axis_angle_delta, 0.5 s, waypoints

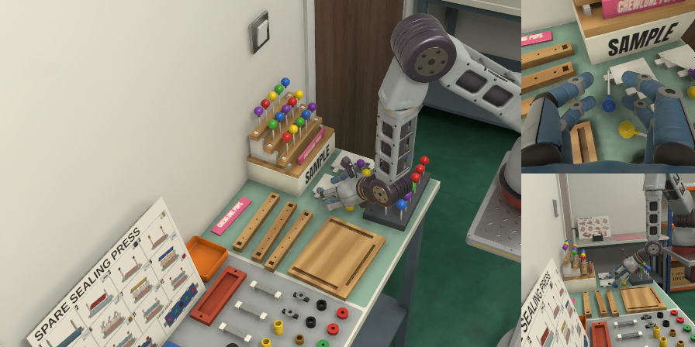R 732 171 61, 75 -25 -61, -31 -95 0, 35, tips 18 -25 147, 18 25 147, -18 26 147, -18 -26 147. Base. Camera 158 1352 1350, 41 -61 -68, -86 -51 -7

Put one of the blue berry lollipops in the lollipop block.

position: 0.1 0.0 -3.0; rotation: 0.12 -0.20 -0.97 1.0; gripper: 3.4; index: 0.0 0.0 0.0; middle: 0.0 0.0 0.0; ring: 0.0 0.0 0.0
base: 0.0 0.0 0.0
